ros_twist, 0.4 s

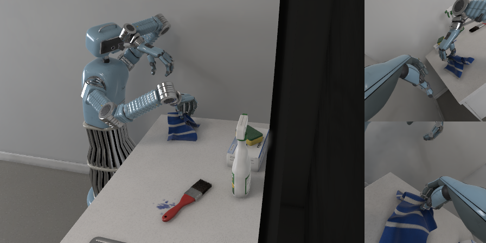R 600 -234 86, 0 1 -100, 8 100 1, 0, tips 16 76 127, 26 90 128, 8 92 128, -11 91 122, -28 93 106. L 441 -80 223, 0 0 -100, -100 9 0, 59, tips 16 -51 128, 25 -127 127, 7 -127 127, -11 -128 123, -27 -131 106. Camera 1051 -1419 758, -32 81 -49, 95 32 -8

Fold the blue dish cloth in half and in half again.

right_twist: {linear: {x: 0.056, y: 0.101, z: 0.103}, angular: {x: 0.08, y: -0.01, z: -0.49}}
right_gripper: {position: 0.000}
right_thumb: {thumb_x: 0.000, thumb_y: 0.000, thumb_z: 0.000}
right_index: {index_x: 0.000, index_y: 0.000, index_z: 0.000}
right_middle: {middle_x: 0.000, middle_y: 0.000, middle_z: 0.000}
right_ring: {ring_x: 0.000, ring_y: 0.000, ring_z: 0.000}
right_little: {little_x: 0.000, little_y: 0.000, little_z: 0.000}
left_twist: {linear: {x: 0.000, y: 0.000, z: 0.000}, angular: {x: 0.00, y: 0.00, z: 0.00}}
left_gripper: {position: 0.060}
left_thumb: {thumb_x: 0.000, thumb_y: 0.000, thumb_z: 0.000}
left_index: {index_x: 0.000, index_y: 0.000, index_z: 0.000}
left_middle: {middle_x: 0.000, middle_y: 0.000, middle_z: 0.000}
left_ring: {ring_x: 0.000, ring_y: 0.000, ring_z: 0.000}
left_little: {little_x: 0.000, little_y: 0.000, little_z: 0.000}
